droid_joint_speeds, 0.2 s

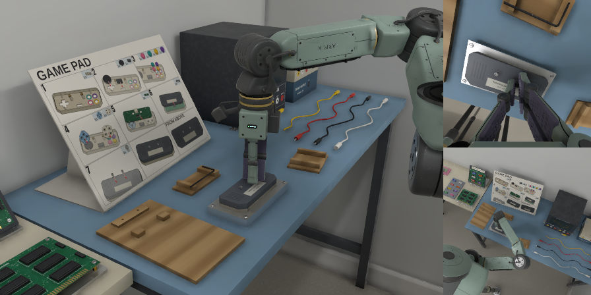R joints 73 109 -79 129 -69 86 35, 581 -26 52, 0 0 -100, 39 -92 0, 5. Torso joints 570. Base. Camera 152 703 487, 52 -75 -41, -82 -57 0

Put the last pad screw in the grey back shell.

[-0.03, -0.01, 0.01, 0.01, -0.01, 0.01, 2.30, 1.00, 0.000, 0.000, 0.000, 0.00]
